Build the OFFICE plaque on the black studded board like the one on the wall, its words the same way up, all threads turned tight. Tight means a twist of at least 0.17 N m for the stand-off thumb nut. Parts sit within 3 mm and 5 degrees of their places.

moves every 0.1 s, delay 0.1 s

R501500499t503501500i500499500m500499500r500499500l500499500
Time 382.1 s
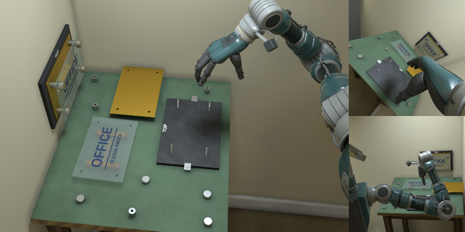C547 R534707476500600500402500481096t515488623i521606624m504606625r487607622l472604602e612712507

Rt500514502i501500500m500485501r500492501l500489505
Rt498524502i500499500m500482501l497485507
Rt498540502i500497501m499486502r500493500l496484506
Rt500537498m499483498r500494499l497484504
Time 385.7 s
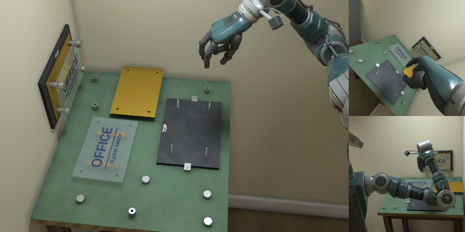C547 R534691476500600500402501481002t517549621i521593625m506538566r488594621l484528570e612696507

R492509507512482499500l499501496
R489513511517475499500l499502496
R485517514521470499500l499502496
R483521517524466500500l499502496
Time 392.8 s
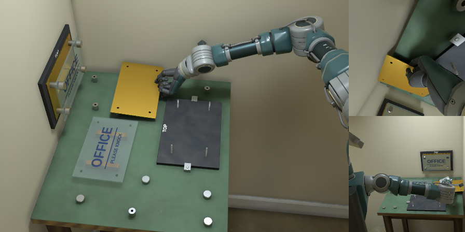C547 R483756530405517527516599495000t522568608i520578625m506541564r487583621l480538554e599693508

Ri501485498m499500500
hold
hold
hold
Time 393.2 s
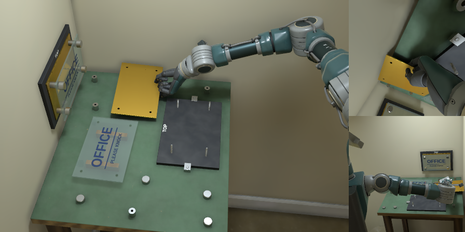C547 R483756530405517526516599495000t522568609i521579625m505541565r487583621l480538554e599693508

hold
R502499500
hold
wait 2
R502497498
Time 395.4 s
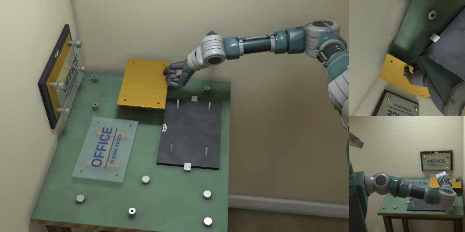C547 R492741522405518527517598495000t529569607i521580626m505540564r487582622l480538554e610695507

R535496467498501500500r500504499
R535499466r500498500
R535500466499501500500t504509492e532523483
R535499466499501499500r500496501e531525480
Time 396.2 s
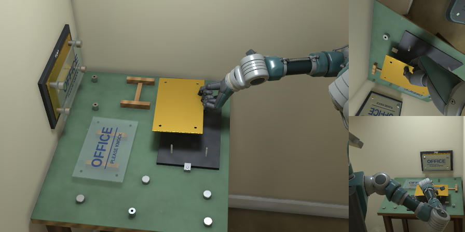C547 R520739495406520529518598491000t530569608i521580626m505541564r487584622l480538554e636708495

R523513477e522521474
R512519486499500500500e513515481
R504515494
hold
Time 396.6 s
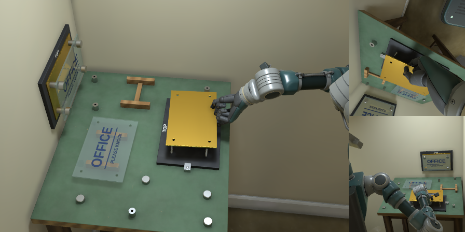C547 R528744487407521529518598490000t530569608i521580626m505541564r487584622l480538554e645715486

hold
hold
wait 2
R499500499
hold
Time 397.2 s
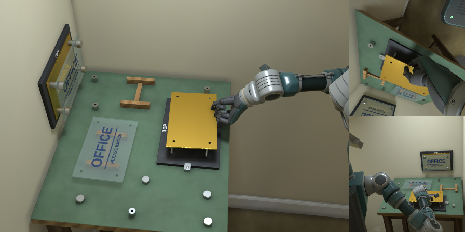C547 R528745487406521529518598489000t530569608i521580626m505541564r487584622l480538554e646715485

R499500499
hold
hold
R499505498502503500500
R499510497503504500500
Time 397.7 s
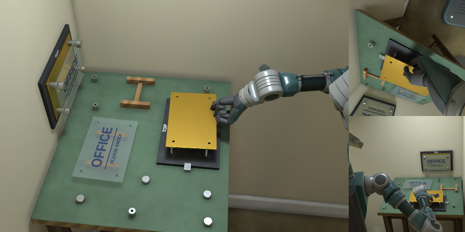C547 R528745487407521529518598490000t530569608i521580626m505541564r487584622l480538554e646715485

R499509497502503500500
hold
hold
hold
R501500499501500501500
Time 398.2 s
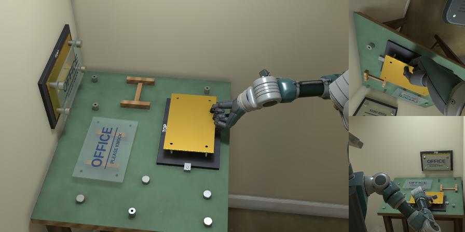C547 R527748487408520533518598491000t530569608i521580626m505541564r487584622l480538554e644718484

R501502498
R501503498
R500503499
R500502499
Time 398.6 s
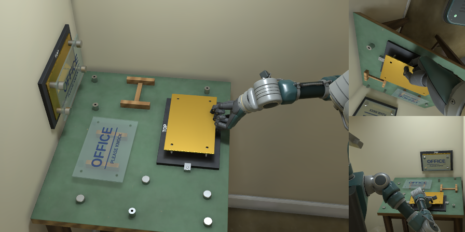C547 R528749486408519533518598492000t530569608i521580626m505541564r487584622l480538554e645719483

R500502499
hold
hold
hold
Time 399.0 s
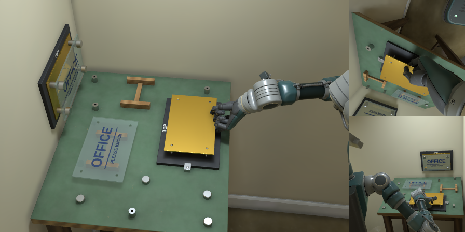C547 R528750486408519533518598492000t530569608i521580626m505541564r487584622l480538554e645719482

R499502498500501499500
R499504498499501498500
R498505499499500496500
R498503499499500494500
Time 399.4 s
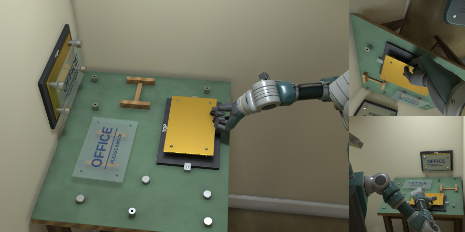C547 R527751486408521534520598491000t530569608i521580626m505540564r487584622l480538554e644720483

R498501499499500494500
R498500499499500496500
R499500499500500498500
hold
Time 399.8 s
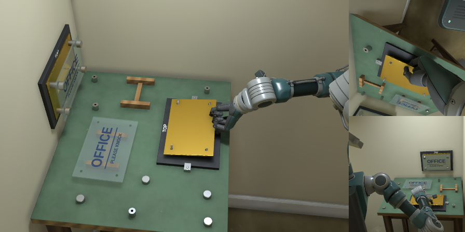C547 R527752486410528533527596490000t530569608i521580626m505541564r487584622l480538554e640718487

hold
hold
Rt496478515i500512500r500510500
Rt491462519i500518499
Rt489461517i499518498m500500499
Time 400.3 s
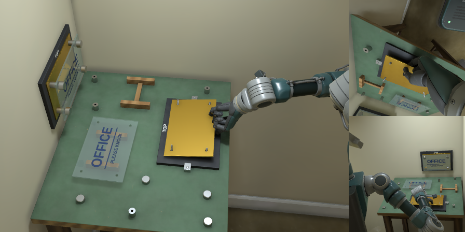C547 R527752486410528533527596491000t529561615i521585626m505540564r487589622l480538554e640718487

Rt493468508i499517496m500500499r500503499
Rt499492502r500504499
Rt502503500i500508499r500505499
Rt503509498i501503500
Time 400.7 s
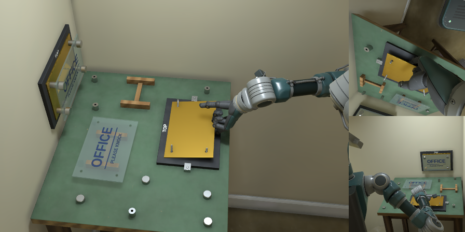C547 R526752487410528533526596491027t521527628i520597625m505540563r487594621l480538554e640718487

Ri501498501r501503499
Rt501503499i501493501r501502499
Ri501490501r500502500
Ri500487501
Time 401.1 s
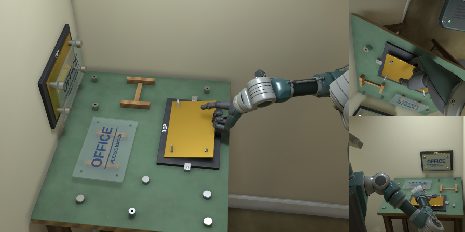C547 R527752486410528533526596491018t523535626i522594626m505540563r488593621l480538554e640718487

Ri499489500r499503501
Ri498494500r499505500
R503500499500500500500i498500500r498506500
R506500499i498505500r498508499
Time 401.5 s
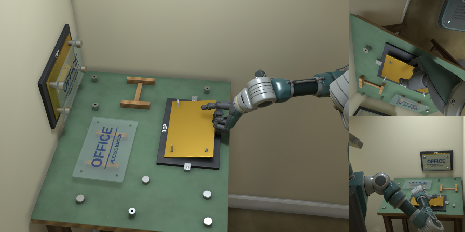C547 R527752486410528533527596490014t523535626i521587626m505540563r487592622l480538554e640718487

R510500498499500499500i499509499r499508498e509499495
R511500498499500497500i501511498r501508497e506497498
R510501499498500494500i502508499r502507496
R508501499498500492500i504502500r503506496
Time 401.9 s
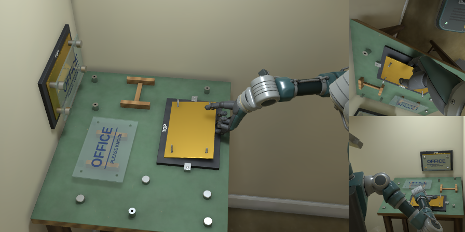C547 R530752486411531533528595488019t523535626i520596625m505540563r487596621l480538554e643717486

R508501499499500493500i504498501r503503497
R508501499i503495501r502501500
R508501499i500492501r501499503
R508500499i498496500r499493504
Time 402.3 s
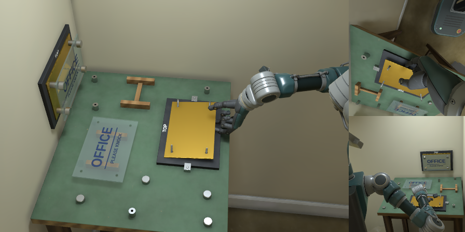C547 R533752486413538532535593486017t523535626i524593626m505540563r489595620l480538554e642715488

R507496499500500497500i497500499r497493504
R504490499498500495500t499502500r497495502
R500481499497500492500t497508498i499503499r499502499
R498474500496500490500t495511497r500504498
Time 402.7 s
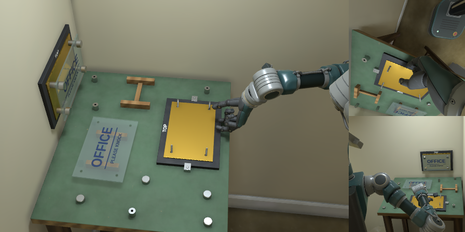C547 R536750486415543532540591484015t523536626i521591626m505540563r487589624l480538554e643713489

R495472500497500489500t496510496i500502500r501504498
R494475500497500490500t497507497
R495485499
R498494499t499502499
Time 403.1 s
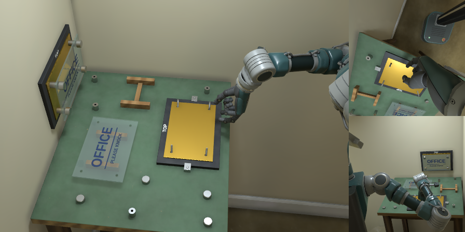C547 R535740487422555529552583481005t518547622i521593626m505540563r487594622l480538554e633707497

hold
R500499499500500500500
hold
hold
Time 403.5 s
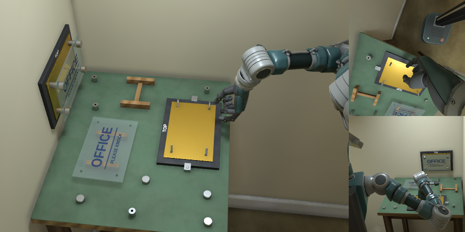C547 R534740486422556529552583480003t517549621i521593626m505540563r488594622l480538554e631707498

R500500499
Rt499494502i500502500m500499505r500499500
Rt498476506i501506500m500499522r500483497
Rt498455505i502510499m500526553r501456480l500500502
Rt499448500i502507500m501559555r502452460l500501504
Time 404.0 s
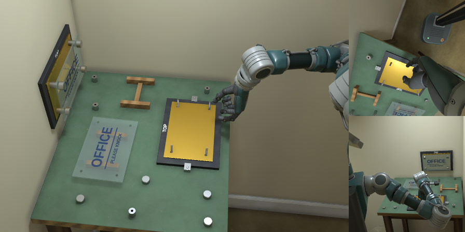C547 R534740487422556529552583480011t516541624i521596626m505538571r488589621l480538554e631707498

Rt500461496i502506499m501558536r502468451
Rm501540509r502488469l499501503
Rm500519500
Rr500500498
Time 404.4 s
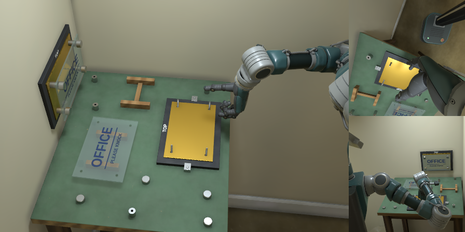C547 R534740487422556529552583480096t515490624i524606624m506596626r490540572l479539558e631707498

Rr500500498l500500501
Rr500500498
Rr500500498
Rr500500498
Rr500500498 B506496500
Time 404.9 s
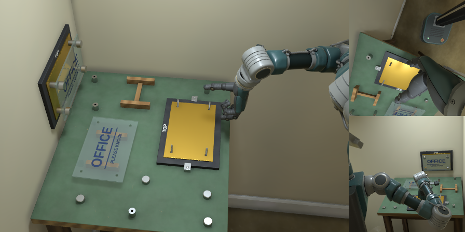C547 R534740487422556529552583480096t516488623i524606624m506606626r490540569l479539560e631707498

Rr500500498 B518488500
B532479500
B542473501
B545471501
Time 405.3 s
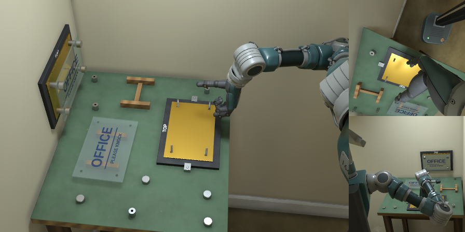C547 R526740490422556529552583480096t516488623i524606624m506606626r490540567l479539560e625706501

B541474501
B530481500
B514491500
hold
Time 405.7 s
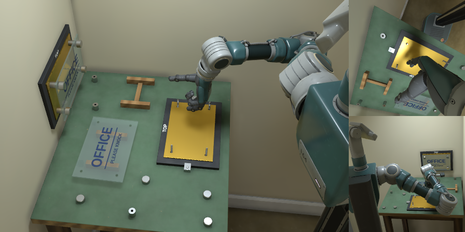C547 R507740497423556529553583480096t516488623i524606624m506606626r490540567l479539560e606707508

hold
hold
hold
hold
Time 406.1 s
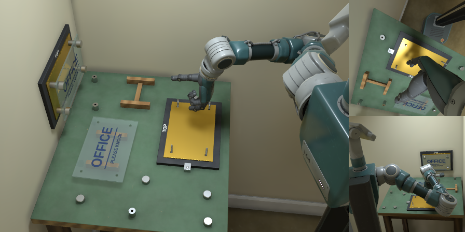C547 R509740496422556529552583480096t516488623i524606624m506606626r490540567l479539560e606707508

hold
hold
hold
hold
hold
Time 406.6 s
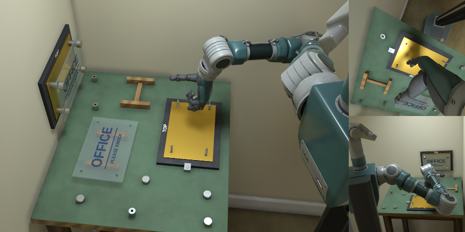C547 R508740497422556529552583480096t516488623i524606624m506606626r490540567l479539560e606707508

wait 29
R485502499499503500500t499508502i500497501m500498500
R470504498498508501500t499514502i500492501m500492500
R459506496495522504500t500516501i500489501m500489500
R459507495491536507500t500512500i500488500m500489500
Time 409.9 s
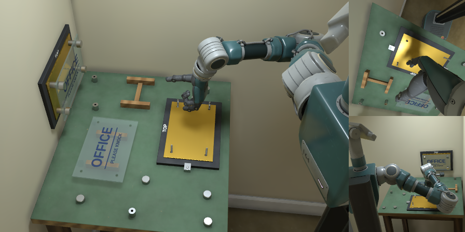C547 R503741497423556532551583477093t515494624i524602625m506603626r490540567l479539560e599706511

R462506494488545509500t500510500i500489500m500489500e451509501
R467504494487547510500t500507500i500489500m500488500e456512496
R470504495486547511500t500508500i500489500m500488500e460515491
R471503496486546512500i500495500m500490500e465519487
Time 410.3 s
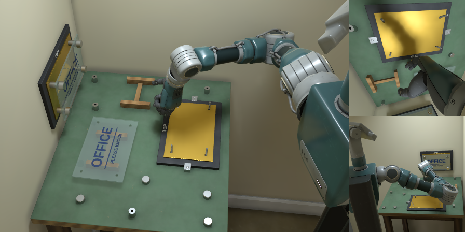C547 R488743497444555562518581444064t515509625i524587626m506588626r490540567l478539560e578708513

R472503497486545512500i500495500m500495500e468525482
R473503497486545513500t500503500i500497500m500497500e469528477
R473503498486545514500t500506499i500495499m500496499r500500499l500500499e472529474
R474502499486545514500t500501500i500498500m500499500l501500500e473527472
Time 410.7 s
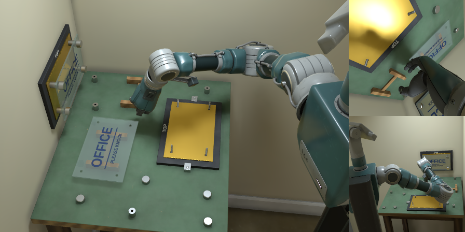C547 R477745496481562576465568435050t515514625i524579626m506579626r490540567l478539560e564717506

R475501500486544515500t500505500i500497500m500497500e475524470
R476501500486544515500t500498500i500501500m501501500
R476502501485544516500i500501500
R476502502485544517500
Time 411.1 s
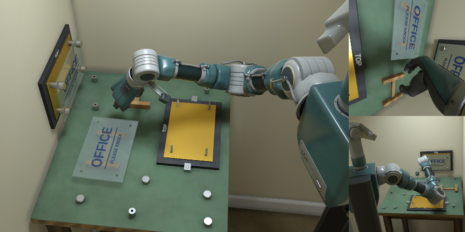C547 R467747496512576564419545462043t515518624i524576625m506576625r490540566l479539559e552727494

R476502503486543518500
R476502503486543518500
R475503502486543518500
R474504503486542519500
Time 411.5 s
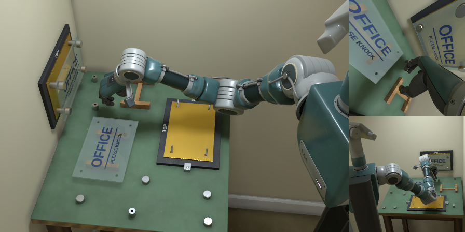C547 R457748496523591534403520513047t515516624i524578625m507578625r490540566l479539559e543733482

R472505504487542520500
R471506506488540520500
R475508509491529515500
R482508512495517510500
